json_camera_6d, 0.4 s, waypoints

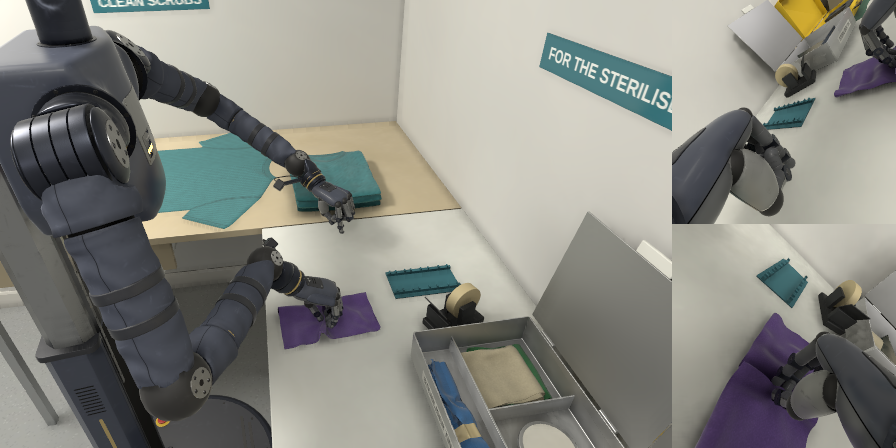R -27 210 1023, 9 82 57, 97 -21 16, 0, tips 14 38 124, 21 53 126, 4 53 125, -13 51 122, -28 53 110. L 15 14 1217, 30 90 31, -70 -1 71, 0, tips 21 -44 80, 18 -47 124, 6 -44 74, -10 -40 66, -22 -39 60. Base. Camera 1611, -1 -83 -56
{"right": {"position": [-0.027, 0.210, 1.023], "rotation": [-0.247, -0.539, 0.805, 0.965, -0.210, 0.156], "gripper": 0.000, "thumb": [0.014, 0.038, 0.124], "index": [0.021, 0.053, 0.126], "middle": [0.004, 0.053, 0.125], "ring": [-0.013, 0.051, 0.122], "little": [-0.028, 0.053, 0.110]}, "left": {"position": [0.015, 0.014, 1.217], "rotation": [-0.647, 0.429, -0.630, -0.702, -0.013, 0.712], "gripper": 0.000, "thumb": [0.021, -0.044, 0.080], "index": [0.018, -0.047, 0.124], "middle": [0.006, -0.044, 0.074], "ring": [-0.010, -0.040, 0.066], "little": [-0.022, -0.039, 0.060]}, "base": [0.000, 0.000, 0.000]}

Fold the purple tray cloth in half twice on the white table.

{"right": {"position": [-0.021, 0.210, 1.024], "rotation": [-0.247, -0.538, 0.806, 0.956, -0.271, 0.112], "gripper": 0.024, "thumb": [0.015, 0.025, 0.124], "index": [0.021, 0.065, 0.125], "middle": [0.004, 0.064, 0.125], "ring": [-0.012, 0.065, 0.122], "little": [-0.028, 0.067, 0.109]}, "left": {"position": [0.016, 0.014, 1.217], "rotation": [-0.647, 0.429, -0.630, -0.702, -0.013, 0.712], "gripper": 0.000, "thumb": [0.021, -0.044, 0.080], "index": [0.017, -0.047, 0.124], "middle": [0.006, -0.044, 0.074], "ring": [-0.010, -0.040, 0.066], "little": [-0.022, -0.039, 0.060]}, "base": [0.000, 0.000, 0.000]}
